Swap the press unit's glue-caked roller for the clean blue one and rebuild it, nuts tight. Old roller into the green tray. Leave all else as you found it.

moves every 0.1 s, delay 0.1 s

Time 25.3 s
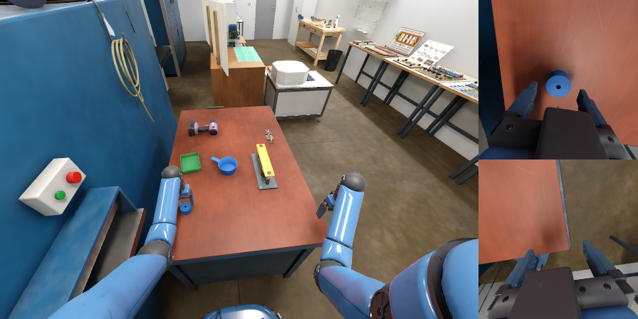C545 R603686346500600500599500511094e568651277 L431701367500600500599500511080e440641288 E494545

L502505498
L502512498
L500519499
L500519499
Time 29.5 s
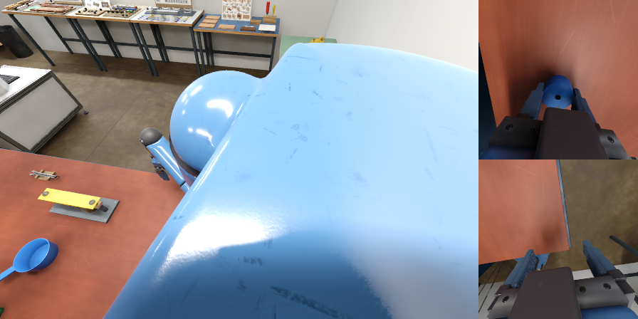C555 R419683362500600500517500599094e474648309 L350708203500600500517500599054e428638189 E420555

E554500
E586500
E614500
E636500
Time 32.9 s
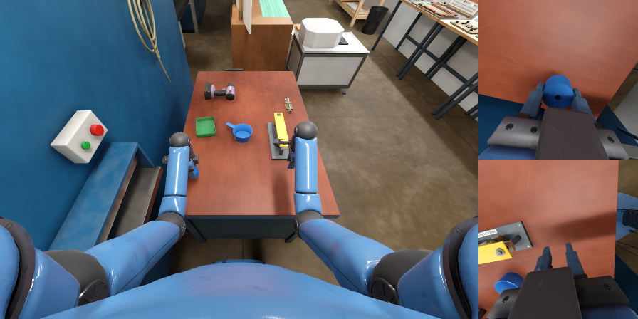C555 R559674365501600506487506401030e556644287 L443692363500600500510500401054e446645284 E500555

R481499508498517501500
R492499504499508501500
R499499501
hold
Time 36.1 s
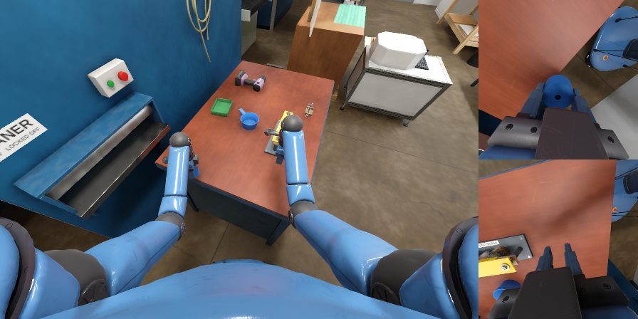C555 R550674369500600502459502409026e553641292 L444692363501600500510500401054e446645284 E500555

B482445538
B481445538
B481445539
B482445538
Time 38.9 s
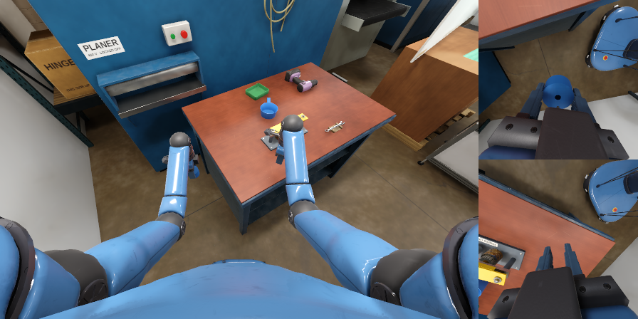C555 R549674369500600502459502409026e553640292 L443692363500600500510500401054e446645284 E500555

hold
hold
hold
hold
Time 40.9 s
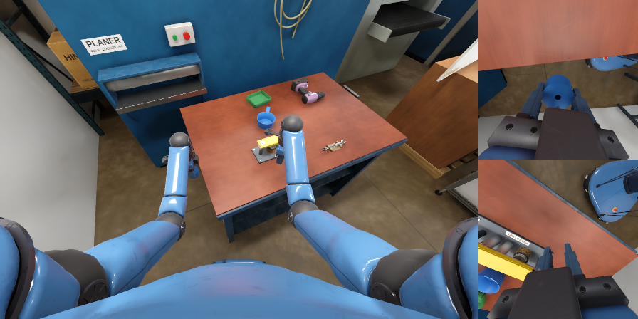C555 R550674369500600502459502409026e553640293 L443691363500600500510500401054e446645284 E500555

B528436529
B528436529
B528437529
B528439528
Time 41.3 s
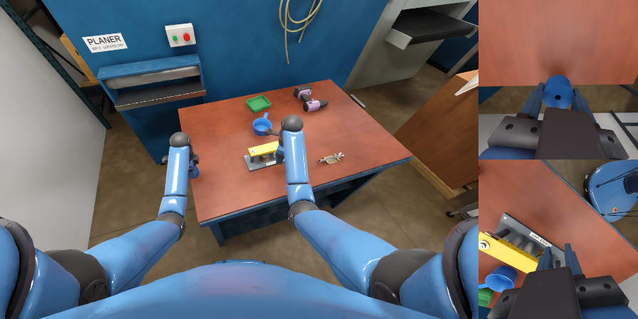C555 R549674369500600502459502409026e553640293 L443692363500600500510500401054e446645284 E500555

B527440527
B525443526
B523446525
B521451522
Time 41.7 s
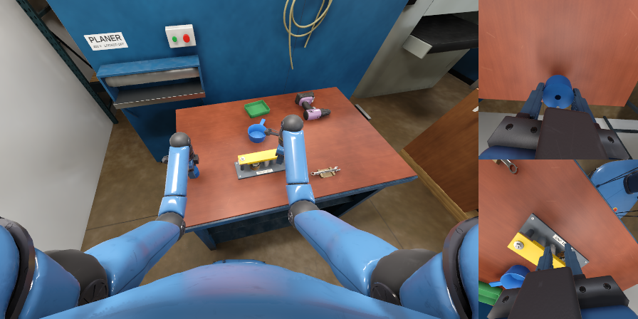C555 R549674369500600502459502409026e552640292 L443692363500600500510500401054e445645284 E500555

B519456520
B517461518
B515465516
B512472513
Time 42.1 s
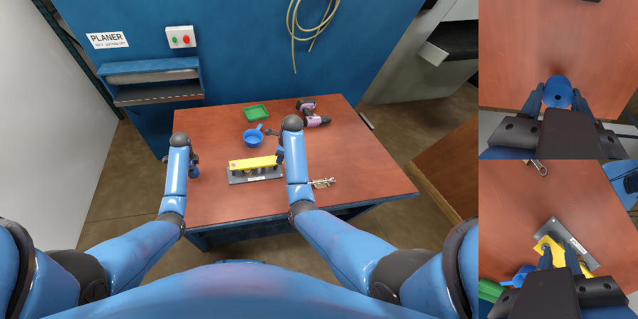C555 R549674369500600502459502409026e552640292 L443691363500600500510500401054e445645284 E500555

B509479509
B506485506
B503491504
hold
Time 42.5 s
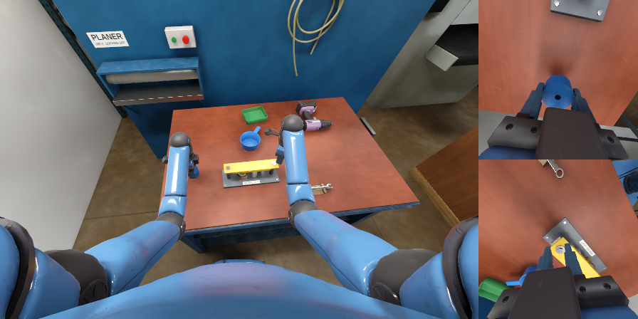C555 R549674369500600502459501409026e552640292 L443692363500600500510500401054e445645283 E500555

hold
hold
hold
hold
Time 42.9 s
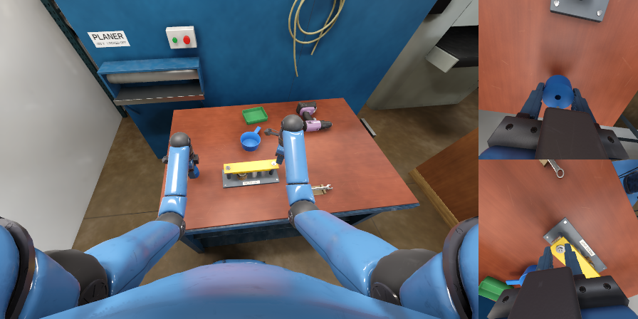C555 R550674369500600502459502409026e553640293 L444692363500600500510500401054e446645284 E500555

hold
hold
hold
hold
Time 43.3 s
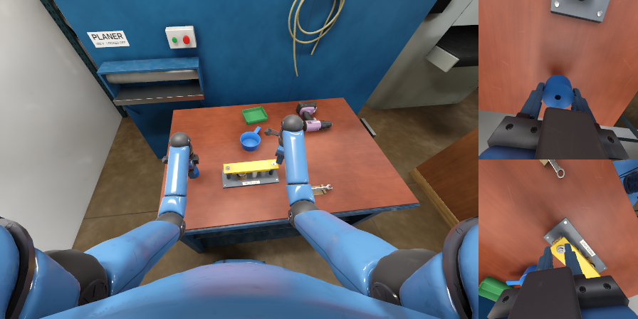C555 R549674369500600502459502409026e553640292 L443692363500600500510500401054e446645284 E500555

L491505501
L485512502500499500500
L488522502
L493528501
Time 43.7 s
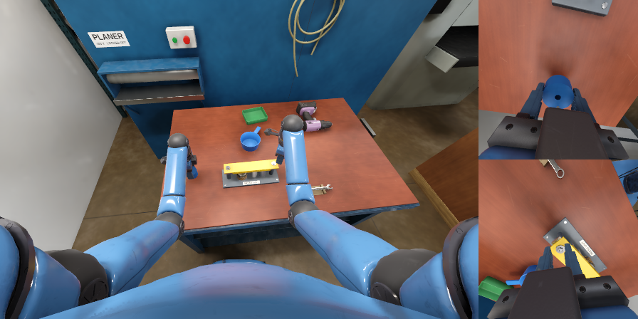C555 R550674369500600502459502409026e553640293 L440694364501600500511500401054e445645284 E500555

L498525500
L500518500
L500513500
L500510499
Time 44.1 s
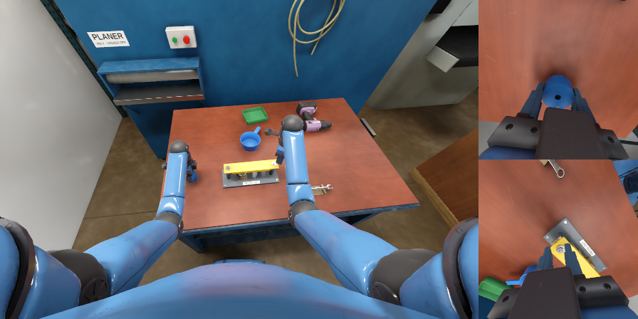C555 R550674369500600502459502409026e553640292 L438705364500600500511500401054e444645284 E500555

hold
L500502499
hold
hold
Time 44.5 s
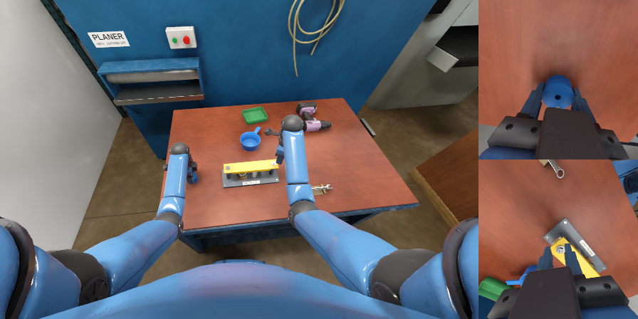C555 R549674369500600502459502409026e553640293 L438708364500600500511500401054e444645285 E500555

L500502500500500500512
hold
hold
hold
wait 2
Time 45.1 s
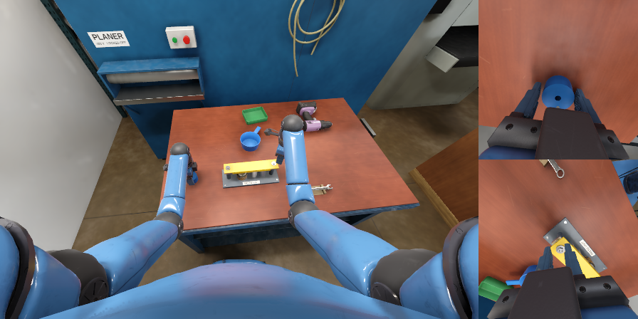C555 R550674369500600502459502409026e553640292 L438708364500600500511500401066e444645284 E500555

L500496499
L500492499
L500488500
L500485500
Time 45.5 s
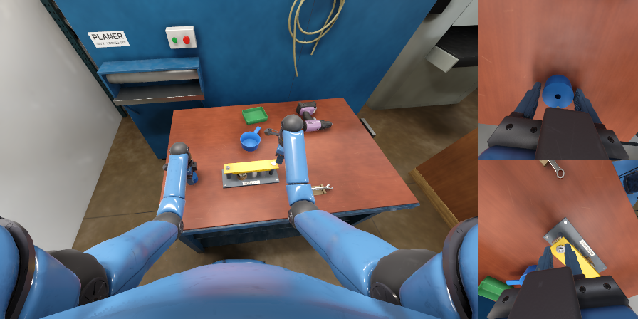C555 R549674369500600502459502409026e553640293 L438707364500600500511500401066e444645284 E500555

L500480500
L500473500
L500465500
L500457500
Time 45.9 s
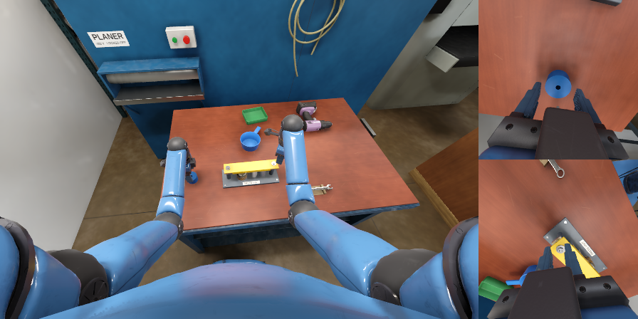C555 R550674369500600502459502409026e553640292 L438698364500600500511500401066e444645284 E500555

L504454500501503500497
L510458500503509500500
L522470501503520501500
L536485501502532501500
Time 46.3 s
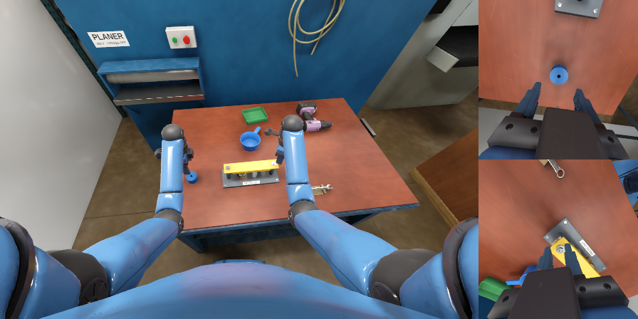C555 R550674369500600502459502409026e553640292 L440678364500600503505503400066e445644286 E500555

L545495501501540501482
L549499500500544502500
L549500500499545502488
L549500500498546501500
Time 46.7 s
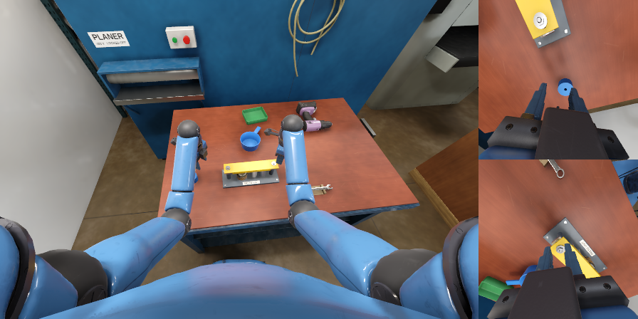C555 R549674369500600502459502409026e553640293 L459674365500600505449504414045e452643287 E500555

L547500500497544501492
L544500499497541501500
L536499499498533500497
L526499500499524499500
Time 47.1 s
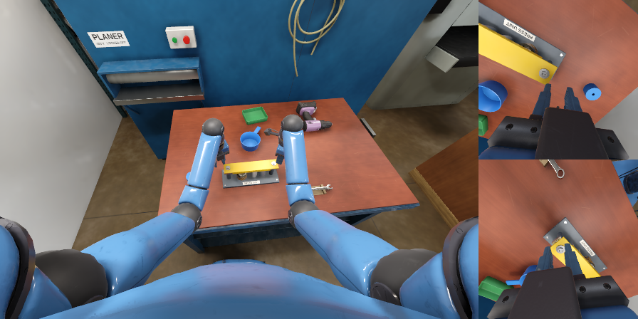C555 R549674369500600502459502409026e553640292 L480675364499600501406500465029e460640291 E500555

L515500500500514499500
hold
L500499500
L499499500500500500500
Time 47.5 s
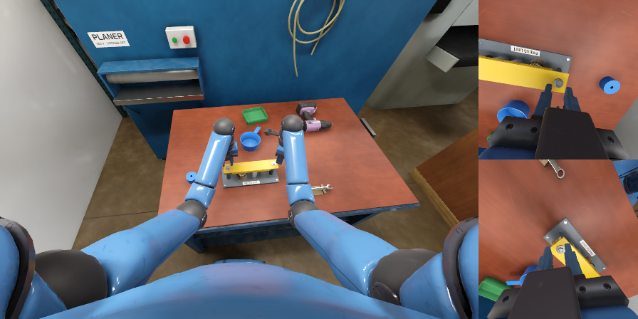C555 R549674369500600502459502409026e553640292 L487675364500600500401500488026e463639292 E500555

hold
hold
R493505502499499500500 L500504500
R486510505 L499509500
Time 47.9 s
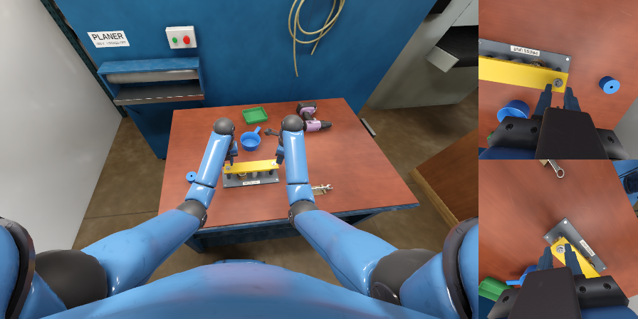C555 R549674369500600502459502409026e553640292 L487674365500600500401500489026e463639292 E500555

R487514505499499500500 L499512500
R491516503 L499513500
R496515501 L499514500
R499512499 L500513499
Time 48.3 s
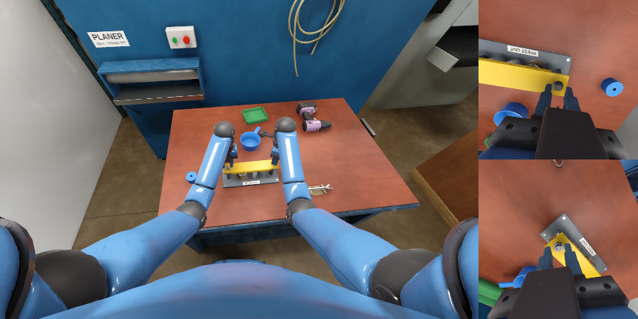C555 R545680371500600500460500408026e551640294 L487679365500600500401500488026e463640291 E500555

R501506499 L501508499
hold
hold
R499500500500500500474 L499499500501500500474
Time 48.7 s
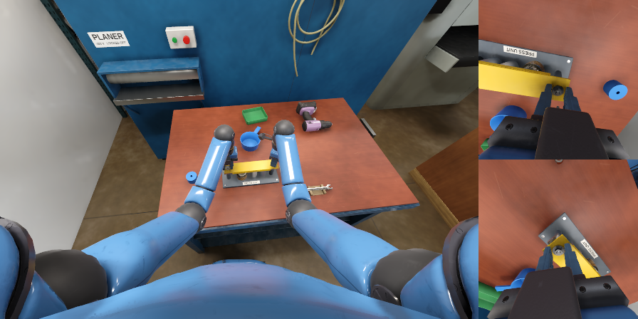C555 R544683371500600500460500408026e551640293 L487683365500600500401500488026e462640290 E500555

hold
L500500500
hold
hold
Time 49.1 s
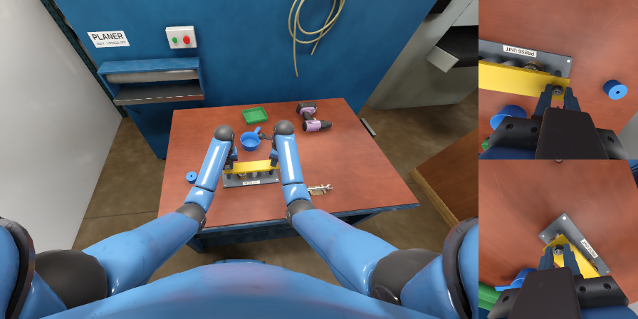C555 R544683371500600500460500408015e551640293 L487683365500600500401500488026e463640290 E500555

hold
hold
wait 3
R501499499500478500500 L499499500500477500500
R501499499500457500500 L499499500500453500500
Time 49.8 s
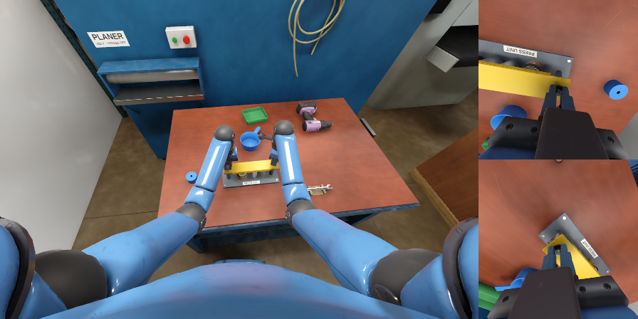C555 R544683371500600500460500408012e551640293 L487683365500600500401500489012e463640290 E500555

R500499499500450500500 L499499500500445500500
R500499499500449499500 L499499500500445500500
R500499499500448499500 L499499500500445500500
R500499499500449500500 L499499500500445500500
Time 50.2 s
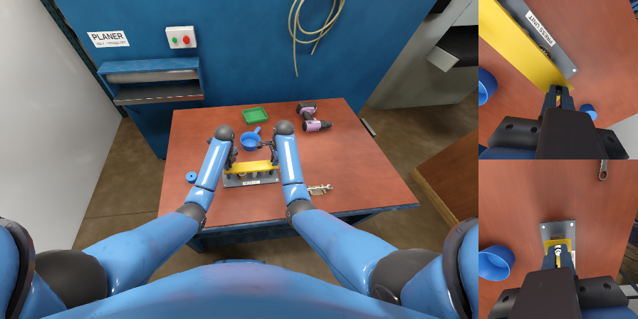C555 R544683371500600500530500405012e551640293 L487683365500600500437500423012e462640290 E500555

R500499499499449500500 L499499500500444500500
R501499499499449500500 L499499500500444500500
R500499499500449500500 L499499500500445500500
R500499499500450500500 L499499500500445500500
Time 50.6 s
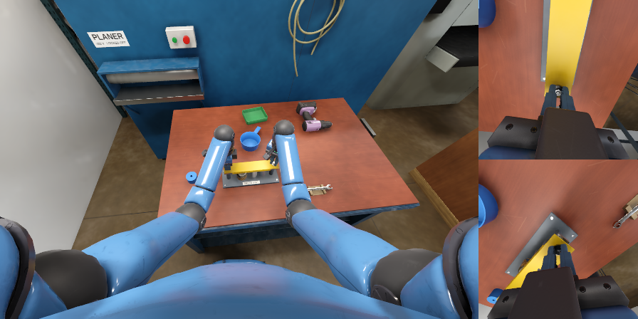C555 R544683371500600500589500455012e551640293 L487683365500600500516500401012e462640290 E500555

R500499499500450499500 L499499500500445500500
R500499499500449499500 L499499500500445500500
R500499499500449500500 L499499500500445500500
R500499499500449500500 L499499500500444500500
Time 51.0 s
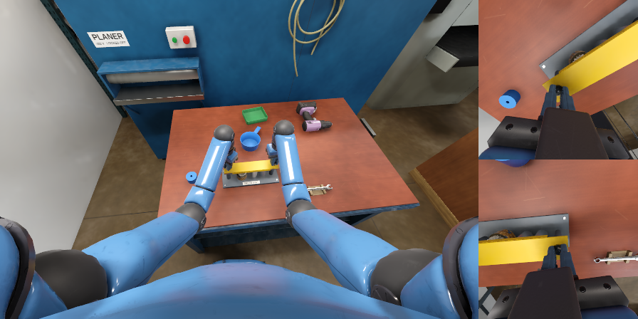C555 R544683371500600500595500531012e551640293 L487683365500600500584500446012e462640290 E500555

R500499499500449500500 L499499500500444500500
R500499499500449499500 L499499500500445500500
R500499499500449499500 L499499500500445500500
R500499499500449500500 L499499500500445500500
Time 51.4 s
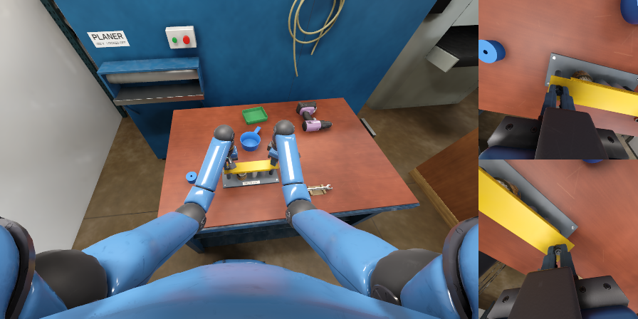C555 R544683371500600500545500589012e551640293 L487683365500600500596500527012e462640290 E500555

R500499499500450500500 L499499500500445500500
R500499499500449500500 L499499500500444500500
R500499499500449500500 L499499500500444500500
R500499499500449500500 L499499500500445501500
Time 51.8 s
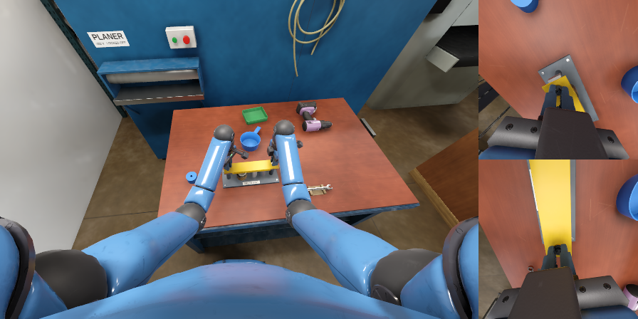C555 R544683371500600500469500595012e551640293 L487683365501600500543500590012e462640290 E500555

R500499499500449499500 L499499500500445501500
R500499499500453499510 L499499500500448500510
R500499499500471500508 L499499500500468500508
hold
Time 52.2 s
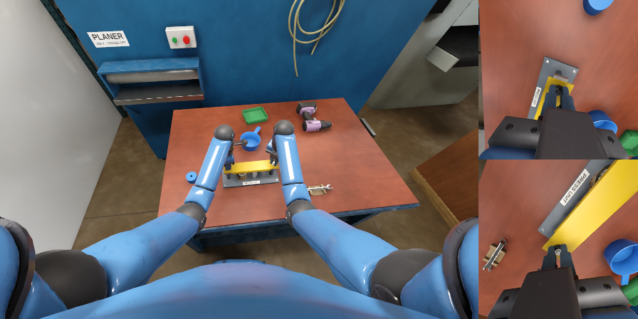C555 R544683371500600500412500547012e551640293 L487683365500600500464500593012e462640290 E500555

L499499500501498500500
hold
hold
R500500500
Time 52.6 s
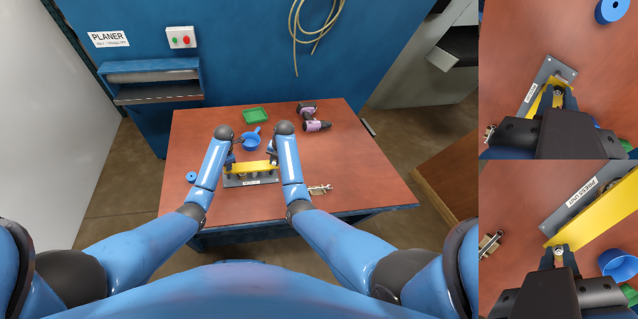C555 R544683371500600500408500540020e551640293 L487683365501600500454500589022e462640290 E500555

hold
hold
hold
hold
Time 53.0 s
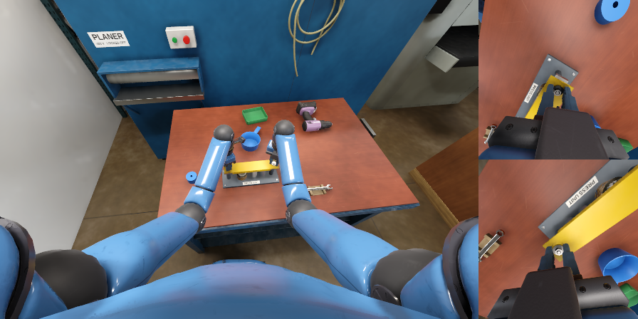C555 R544683371500600500408500540020e551640293 L487683365500600500455500589020e462640290 E500555

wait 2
R500499500500524500500 L500500499500524500500
R500500500500548500500 L500500499500549501500
R500500500500556500500 L500500500500556501500
R500500500500556500500 L500499500500556500500
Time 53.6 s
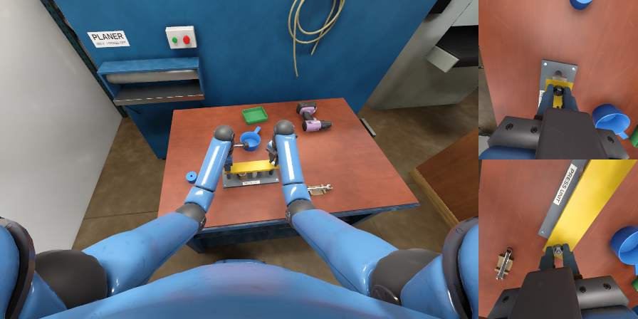C555 R544683371500600500436500577020e551640293 L487683365500600500501500600020e462640290 E500555

R500499500500556500500 L500499500500557500500
R500499499500557500500 L500500500500557500500
R500500499500557500500 L500500500500556500500
R500500500500557500500 L500500500500556500500
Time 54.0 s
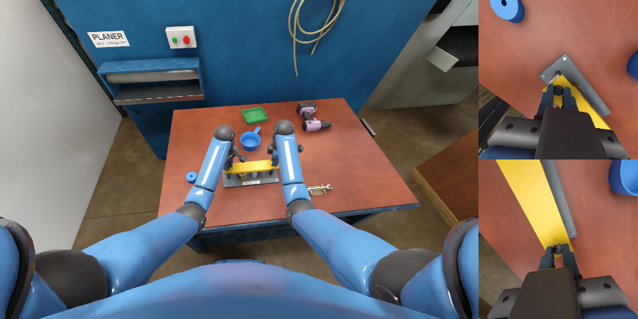C555 R544683371500600500519500598020e551640293 L487683365500600500577500564020e463640290 E500555

R500500500500556500500 L500500499500557500500
R500500500500556500500 L500499500500557500500
R500500500500557500500 L500499500500556501500
R500499500500557500500 L500500500500557501500
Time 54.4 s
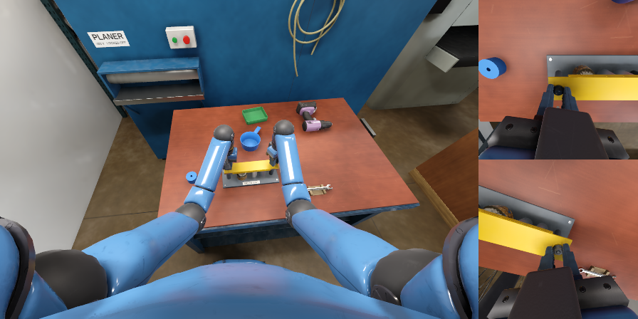C555 R544683371500600500587500549020e551640293 L487683365500600500598500482020e462640290 E500555

R500499499500556500500 L500500499500557500500
R500500500500557500500 L500499500500556500500
R500500500500557500500 L500500500500556500500
R500499500500556500500 L500500500500557500500
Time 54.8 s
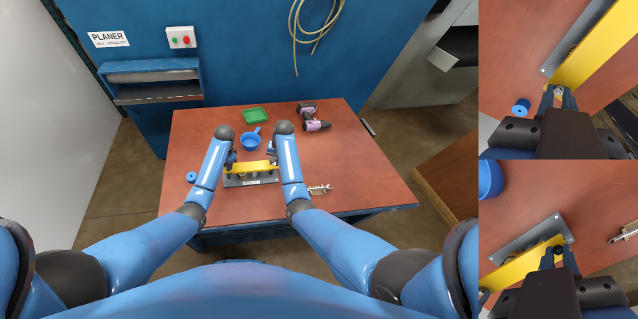C555 R544683371500600500593499464020e551640293 L487683365500600500550500413020e463640290 E500555

R500500500501556500500 L500500499500557500500
R500500500501556500500 L500500499500556500500
R500500499500556500500 L500500500500556500500
R500499499500557500500 L500499500500556500500
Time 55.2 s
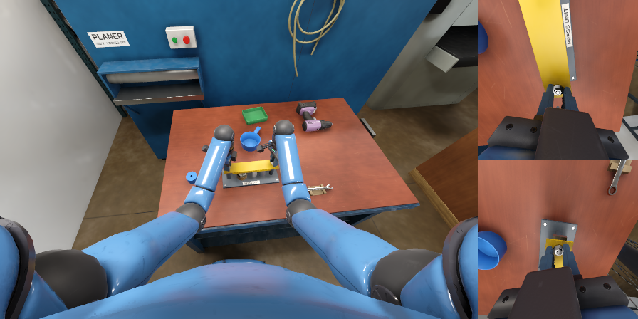C555 R544683371500600500534500406020e551640293 L487683365500600500465500406020e463640290 E500555

R500500500500557500500 L500499500500557500500
R500500500500557500500 L500500500500557500500
R500499500501556500500 L500500499500556500500
R500499500501552500480 L500500499501552500480
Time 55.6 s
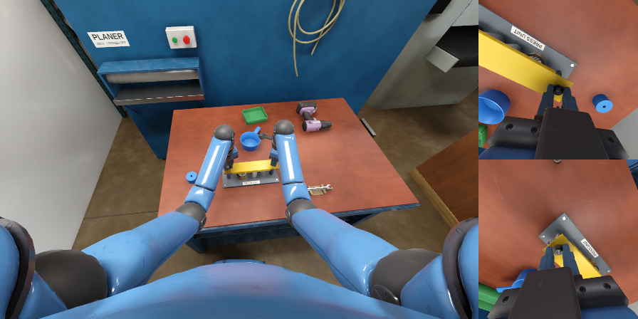C555 R544683371500600500449500414020e551640293 L487683365500600500406500466020e463640290 E500555

R500500499500532500500 L500500499501532500500
R500500499500511500500 L500499500500511500500
hold
R499500500500500500500
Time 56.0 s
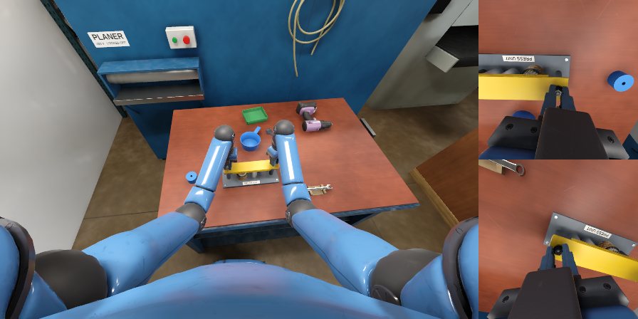C555 R544683371500600500420500440013e551640293 L487683365500600500400500505012e463640290 E500555

hold
hold
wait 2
R500500500500476500500 L499499500500476500500
R500499500500451500500 L499499500500452500500
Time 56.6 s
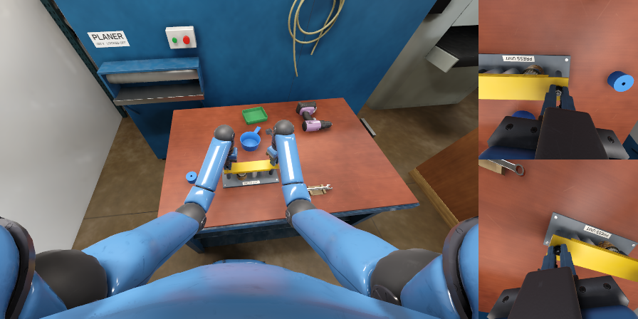C555 R544683371500600500423500436012e551640293 L487683365500600500400500500012e462640290 E500555

R500499500500444500500 L499499500500444500500
R500499500500444500500 L499499500500443500500
R499499500500444500500 L499499500500443500500
R499499500500443500500 L499499500500443500500
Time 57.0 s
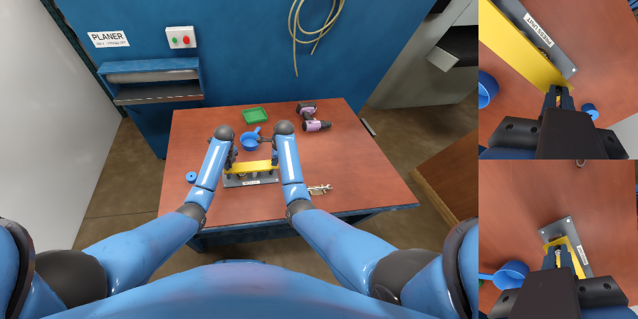C555 R544683371500600500498500400012e551640293 L487683365500600500434500425012e462640290 E500555

R499500500500443500500 L499499500500443501500
R499500500500444500500 L499499500500443501500
R500500499500444500500 L498499500500443500500
R500500499500443500500 L498499500500443500500
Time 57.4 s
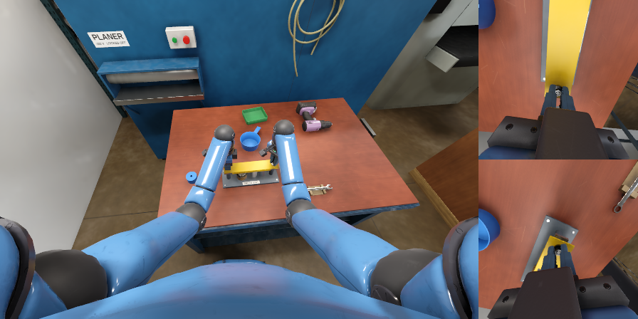C555 R544683371500600500575500434012e551640293 L487683365500600500516500401012e462640290 E500555

R500500499499443500500 L498499499500443500500
R500500499499443500500 L498499499500443500500
R500500499500443500500 L499499499499444500500
R500499499500444500500 L499499499499444500500
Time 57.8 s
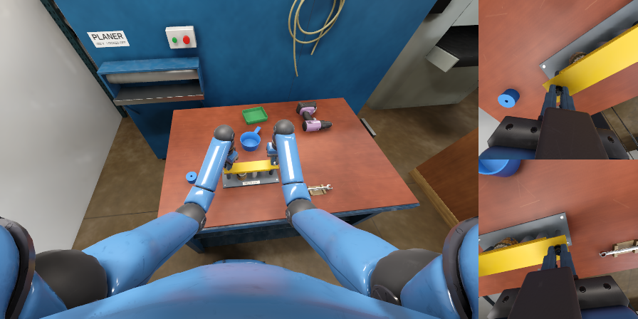C555 R544683371500600500599500516012e551640293 L487683365501600500586500449012e462640290 E500555

R500499499500444500500 L499499499500443501500
R500499499500443500500 L499499499500443501500
R500499499500443500500 L499499499500443500500
R500499499500444500500 L499499499500444500500
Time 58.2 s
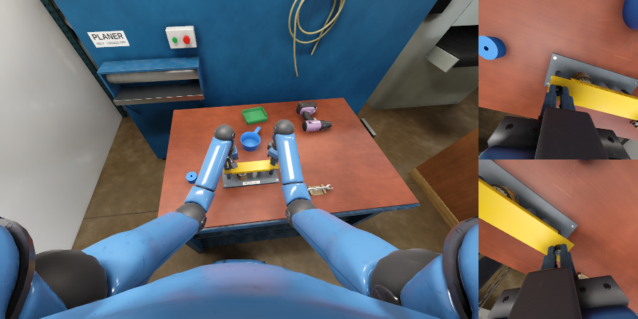C555 R544683371500600500552500586012e551640293 L487683365500600500594500533012e463640290 E500555

R501499500500444500500 L499499499500444500500
R501499500500443500500 L500499499500443500500
R501499500500443500500 L500499499500443500500
R501499500500444500500 L500499499500444500500
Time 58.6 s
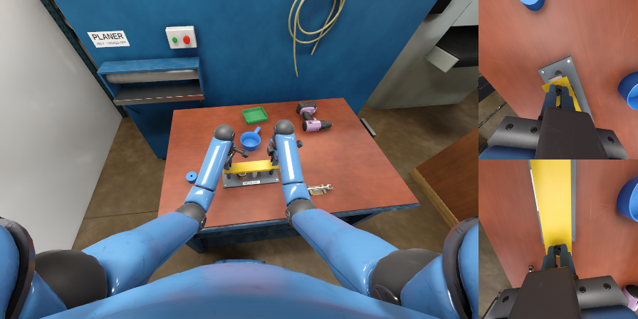C555 R544683371500600500468500595012e551640293 L487683365500600500536500593012e463640290 E500555

R501499500500444500500 L500499499500444500500
R501500500500447500510 L500499499500447500510
R500500500500467500508 L500499500500467500508
hold
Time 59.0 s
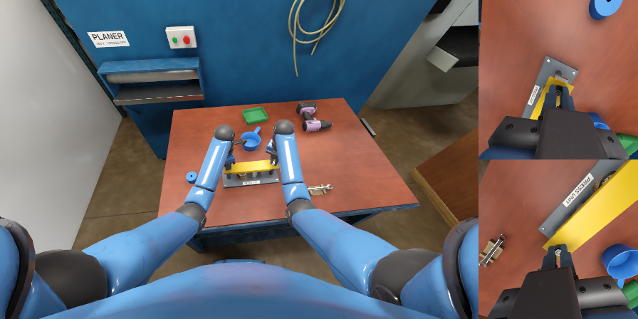C555 R544683371500600499410500543012e551640293 L487683365500600500458500591012e463640290 E500555

L500500500500499500500
R500499500501500500500
R500499500
R500500500500500500500
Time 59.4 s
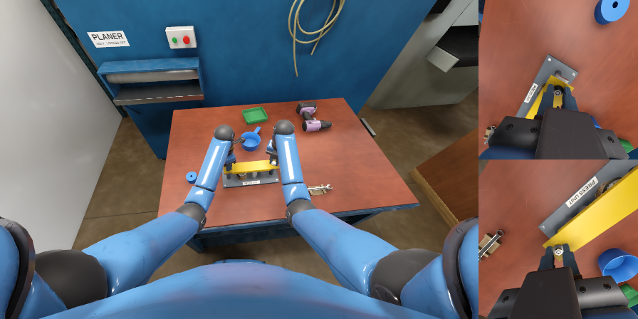C555 R544683371500600500408500540020e551640293 L487683365500600500455500589020e463640290 E500555

hold
hold
R500499500500524500500 L500499500500524500500
R500499500500549500500 L500499500500548500500
